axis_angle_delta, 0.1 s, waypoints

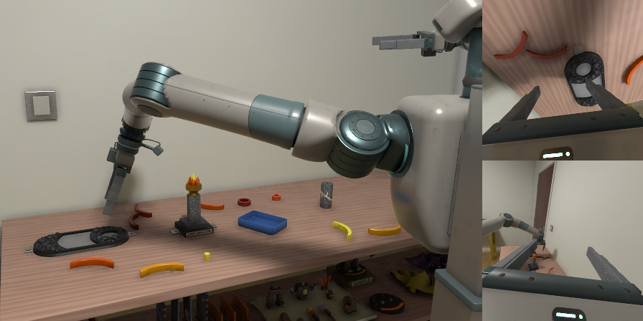R 556 -9 544, 26 96 -7, 96 -26 8, 128. L 526 789 80, -3 34 -94, -100 -9 0, 117. Base. Camera -807 608 552, 96 -15 -25, -15 -99 2

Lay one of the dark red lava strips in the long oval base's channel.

right position: 0.0 0.0 0.0; rotation: 0.44 -0.80 -0.42 0.1
left position: 2.3 -6.8 -0.5; rotation: -0.98 -0.04 -0.21 15.7
base: 0.0 0.1 0.0
